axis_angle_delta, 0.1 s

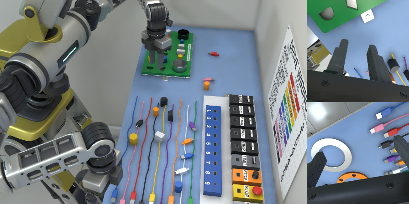R 380 -315 982, 0 0 -100, 0 100 0, 110. L 286 287 939, 3 -5 -100, 90 -44 5, 32. Base. Camera 680 -759 1800, -26 68 -69, 93 36 0

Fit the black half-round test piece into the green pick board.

right position: 0.0 0.0 0.0; rotation: 0.97 0.22 0.04 0.1
left position: 3.2 -5.2 -0.1; rotation: 0.65 -0.35 -0.67 9.0
base: 0.0 0.0 0.0
